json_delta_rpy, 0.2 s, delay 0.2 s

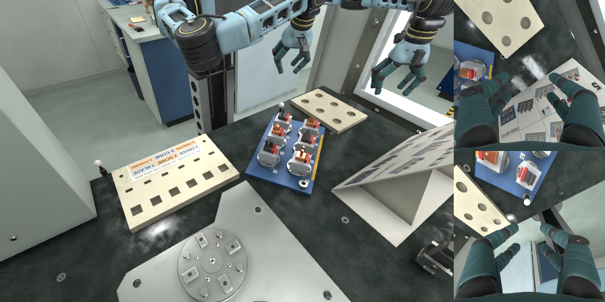R 349 25 224, -23 9 -97, -52 -85 4, 32, tips 18 -24 131, 19 24 131, -19 23 131, -19 -24 131. L 600 202 200, 0 0 -100, 66 75 0, 60, tips 19 38 131, 19 -38 131, -19 -38 131, -19 38 131. Base. Camera 819 -531 548, -59 39 -71, 57 82 -2

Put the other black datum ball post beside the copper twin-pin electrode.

{"right": {"position": {"x": 33.0, "y": -46.8, "z": -10.9}, "rotation": {"roll": -2.5, "pitch": -0.9, "yaw": -18.6}}, "left": {"grip": 0.53}}
